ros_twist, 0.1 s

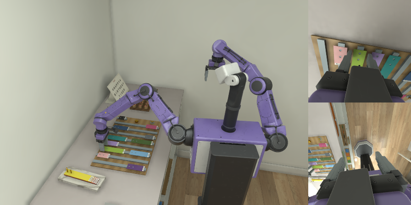R 489 29 1268, 0 0 -100, 0 -100 0, 94. L 218 700 885, 0 0 -100, 99 -11 0, 47. Base. Camera -972 280 1998, 84 7 -54, 9 -100 1

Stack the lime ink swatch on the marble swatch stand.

right_twist: {linear: {x: 0.000, y: 0.000, z: 0.000}, angular: {x: 0.00, y: 0.00, z: 0.00}}
right_gripper: {position: 0.094}
left_twist: {linear: {x: 0.000, y: 0.000, z: 0.000}, angular: {x: 0.00, y: 0.00, z: 0.00}}
left_gripper: {position: 0.047}
cmd_vel: {linear: {x: 0.000, y: 0.000}, angular: {z: 0.00}}
